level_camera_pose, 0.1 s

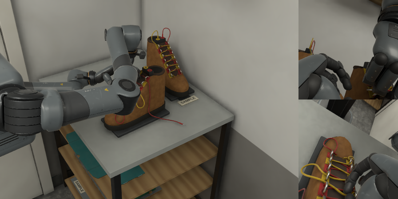R -58 786 1213, 46 86 24, -83 51 -24, 0, tips 16 38 108, 24 51 110, 6 45 64, -14 43 57. L -95 803 1258, 85 31 -43, -53 53 -66, 3, tips 17 -32 108, 25 -60 109, 6 -43 74, -13 -40 66. Base. Camera 951, 0 58 81, 100 0 0
R485696553546586524417551476000t500500500i500500500m500500500r500500500 L476701564585531457447553434003t500500500i500500500m500500500r500500500 B500500500

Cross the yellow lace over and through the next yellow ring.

R485697554t502506497i499492495
